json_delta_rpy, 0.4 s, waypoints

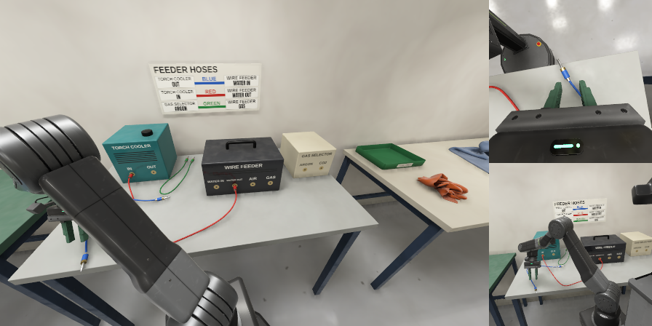R 434 369 77, -41 14 -90, 32 95 0, 34. Base. Camera -87 -33 600, 77 -32 -55, -39 -92 0

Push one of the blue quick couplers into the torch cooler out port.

{"arm": {"position": {"x": -8.0, "y": -2.6, "z": -0.2}, "rotation": {"roll": 0.1, "pitch": 0.4, "yaw": 5.3}}, "base": {"forward": -0.1, "left": 0.0, "turn_left": 0.0}}
